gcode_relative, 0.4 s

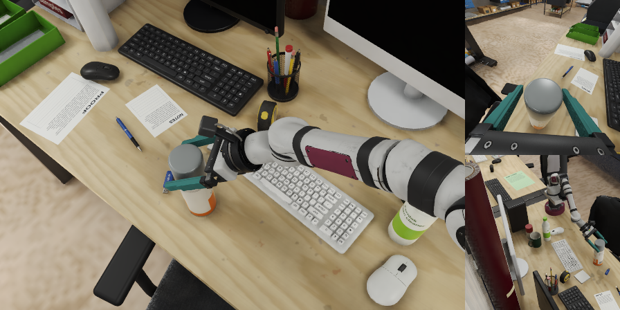R 21 664 170, -32 76 -57, 92 39 0, 80. Camera -164 329 766, 37 38 -85, 62 -78 -9

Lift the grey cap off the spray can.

G91 G1 X0.2 Y0.9 Z-0.1 A-0.1 B0.0 C0.1 S68.3
